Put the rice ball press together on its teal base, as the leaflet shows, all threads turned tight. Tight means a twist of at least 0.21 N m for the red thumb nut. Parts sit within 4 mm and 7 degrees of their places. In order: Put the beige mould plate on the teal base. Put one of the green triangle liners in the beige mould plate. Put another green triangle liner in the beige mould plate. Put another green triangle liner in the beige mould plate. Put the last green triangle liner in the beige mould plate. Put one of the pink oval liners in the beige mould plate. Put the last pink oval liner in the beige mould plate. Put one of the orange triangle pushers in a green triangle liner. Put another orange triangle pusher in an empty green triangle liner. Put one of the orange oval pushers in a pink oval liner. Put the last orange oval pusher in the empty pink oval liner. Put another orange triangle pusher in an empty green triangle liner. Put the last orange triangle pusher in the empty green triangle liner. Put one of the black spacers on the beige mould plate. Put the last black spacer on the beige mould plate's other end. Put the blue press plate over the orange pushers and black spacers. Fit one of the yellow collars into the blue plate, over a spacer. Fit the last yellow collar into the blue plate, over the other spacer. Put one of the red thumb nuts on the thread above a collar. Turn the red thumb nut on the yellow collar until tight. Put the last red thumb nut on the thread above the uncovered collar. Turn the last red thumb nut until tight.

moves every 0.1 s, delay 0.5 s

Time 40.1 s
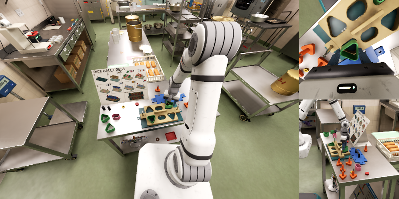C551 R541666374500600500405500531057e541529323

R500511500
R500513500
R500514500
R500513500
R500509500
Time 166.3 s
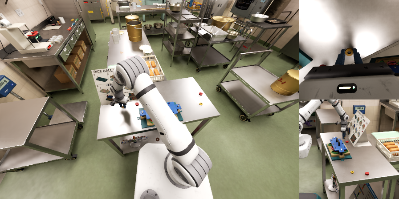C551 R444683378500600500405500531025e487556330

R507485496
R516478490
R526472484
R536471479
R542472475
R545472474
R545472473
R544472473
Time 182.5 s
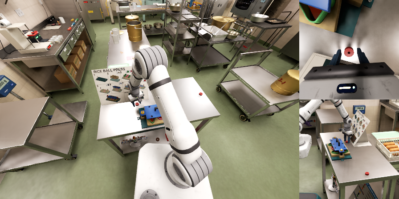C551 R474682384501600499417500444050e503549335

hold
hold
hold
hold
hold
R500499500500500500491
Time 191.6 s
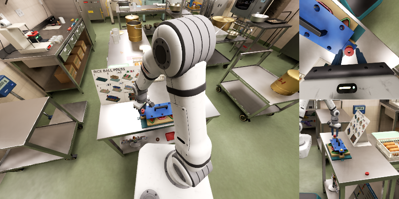C551 R488658353500600499459499409041e517523307

R500500499500439500500
R501500500500439500500
R500500500500439500500
R500500500500439500500
R500500500500440500500
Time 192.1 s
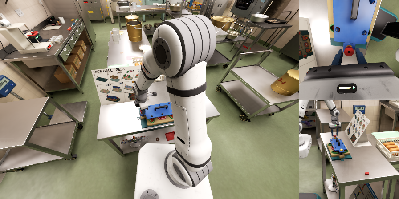C551 R488658353500600499550499413041e517523307

R500500500500452501500
R500499500500474501500
hold
R500500500
hold
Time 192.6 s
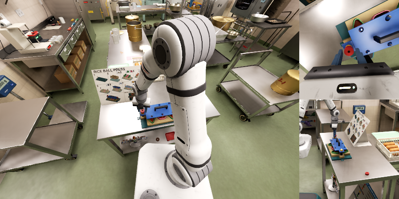C551 R488658353501600499599500510041e517523307

R500500500500500500460
hold
hold
hold
hold
hold
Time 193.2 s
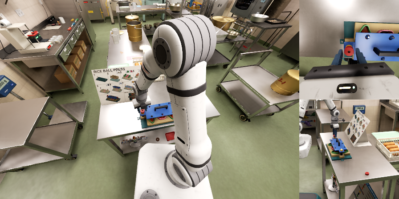C551 R488658353500600499595501532041e517523307

R500500500500504500500
R500500500500522500500
R500500500500542500500
R500500500500554500500
R500500500500556499500
R501500500500557499500
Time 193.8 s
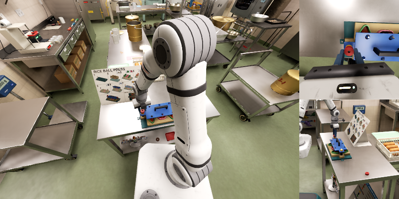C551 R488658353500600499595501533031e517523307

R501500500500557500500
R501500500499557500500
R501500500499557500500
R501500500499557499500
R501500499499557499500
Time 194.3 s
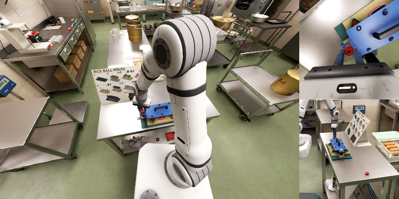C551 R488658353500600499591500458031e517523307

R501500499499556499500
R501500499499557500500
R501500499499557500500
R501500499499557500500
R501499499499557500500
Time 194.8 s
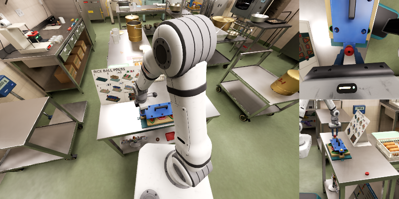C551 R488658353499600499525500403031e518523307

R501499499499557500500
R501499498499557500500
R501499498499557501500
R501499498499557501500
R501499498499557501500
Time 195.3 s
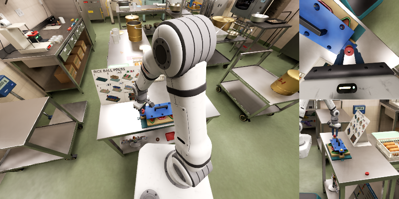C551 R488658353500600500427500432031e517523307

R500499498499556501500
R500499498499556501500
R500499498499557501500
R500499499500557500500
R500499499500557500500
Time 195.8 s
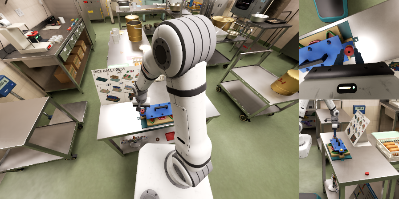C551 R489658353500600500403500522031e517523307

R500499499500557500500
R500499499500557500500
R500499499500557500500
R500499499500557500500
R500499499500553500500
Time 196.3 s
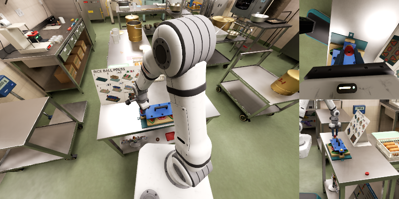C551 R489658353500600499463501593031e517523307

R500499499500535500500
R500499500500515500500
hold
hold
hold
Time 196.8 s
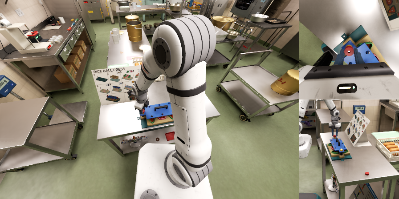C551 R489658353500600499557500582031e517523307

hold
hold
R500498500
hold
hold
R500498500500500500510
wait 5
R501500499500489500500
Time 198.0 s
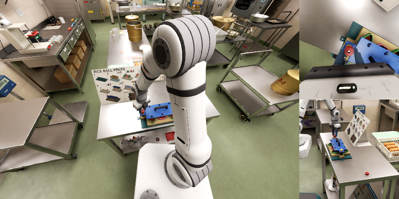C551 R489658353500600499573500568031e517523307

R501500499500468500500
R500500500500451500500
R500500500500444500500
R500500500500443500500
R500500500500443500500
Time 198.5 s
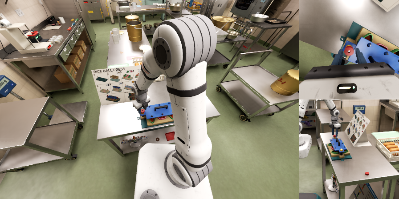C551 R489658353500600499570500571041e517523307

R500500500500443500500
R500500500500443500500
R500499500500443500500
R500499500500443500500
R500500500500443500500
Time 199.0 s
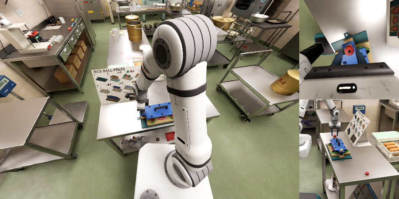C551 R489658353500600499487501599041e517523307

R500500500500443500500
R500500500500443500500
R500500500500443500500
R500500500500444500500
R500500500500444500500
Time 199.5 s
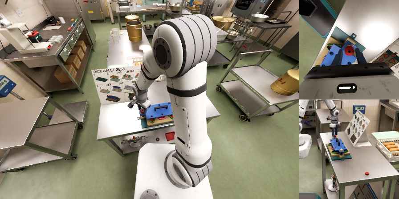C551 R489658353500600499410500544041e518523307

R500499500500443500500
R500499499500443500500
R500500500500443500500
R500500500500443500500
R500500500500443500500
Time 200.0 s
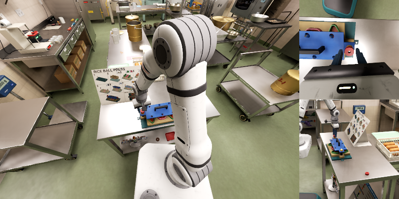C551 R489658353500600499413500450041e518523307

R500500500500443500500
R500500499500443500500
R500500500500443500500
R500499500501443500500
R500499500501443501500
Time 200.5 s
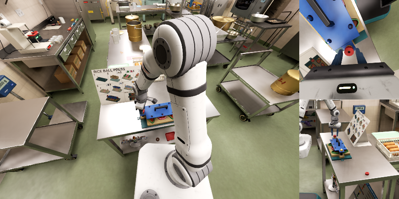C551 R488658353500600499493499400041e518523307

R500500500500444501500
R501500500500444500500
R500500500500443500500
R500500499500443500500
R500500500500455500500
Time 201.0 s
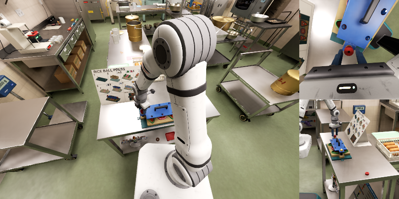C551 R488657353500600499579500439041e518523306

R500500500500475500500
hold
hold
hold
hold
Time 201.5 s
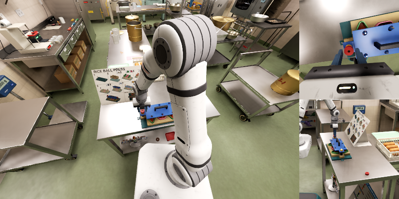C551 R489658353500600499598500521041e518523307

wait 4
R500501500500500500460
hold
R500500500
hold
hold
hold
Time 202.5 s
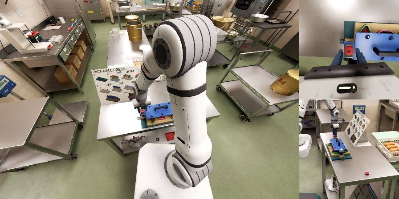C551 R488658353500600499594500533041e518523307

R500499500500512500500
R500499500500533500500
R500499500500549500500
R501499500500556500500
R501499500500557500500
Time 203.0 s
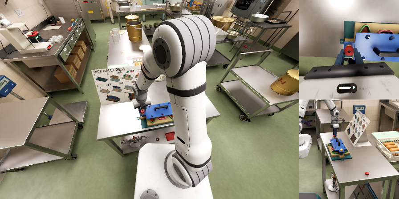C551 R488658353500600499594500533029e517523307

R501499500500557499500
R501499500500556499500
R501499500500557500500
R502499500500557500500
R502499499499557500500
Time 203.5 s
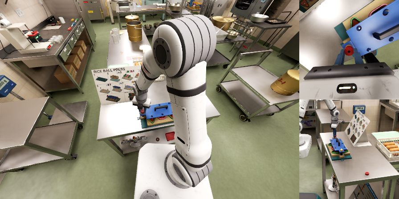C551 R488658353500600499591500459029e518523307

R502499499499557500500
R502499499499557499500
R502499499499557499500
R502499499499556499500
R502499498499557500500
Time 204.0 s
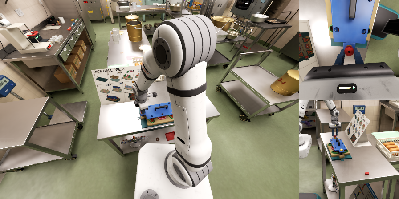C551 R488658353499600499517500401029e518523307

R502499498499557500500
R502499498499557500500
R501499498499557500500
R501499498499557500500
R501499498499557501500
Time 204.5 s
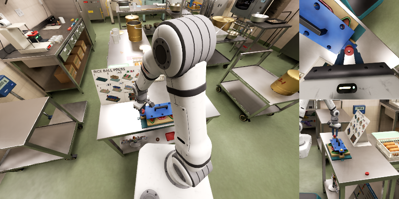C551 R488658353500600500428500431029e518523307

R501499498499556501500
R501499498499557501500
R500499498499557501500
R500499498499557501500
R500499498499557501500
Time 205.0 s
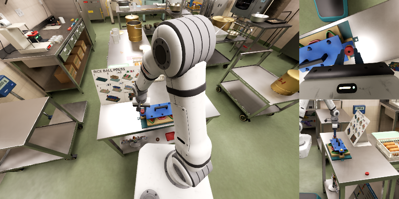C551 R488658353501600500401501512029e517523307

R500499498499557500500
R500498498500557500500
R500498499500557500500
R500498499499557500500
R500498499499557500500
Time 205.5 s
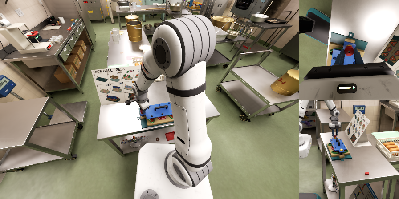C551 R489658353500600499463501593029e517523307

R500498499500545500500
R500498499500524500500
hold
hold
hold
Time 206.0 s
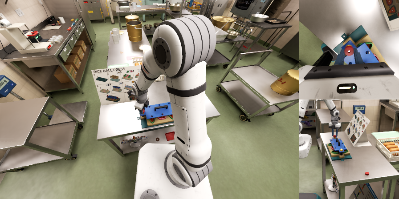C551 R489658353500600499557500582029e517523307

R500498500500500500512
hold
hold
hold
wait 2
R500500499500488500500
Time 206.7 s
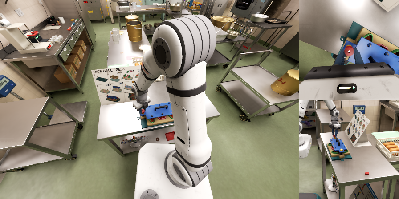C551 R489658353500600499573500569029e517523307

R500500499500468500500
R500500500500451500500
R500500500500444500500
R500500500500443500500
R500500500500443500500
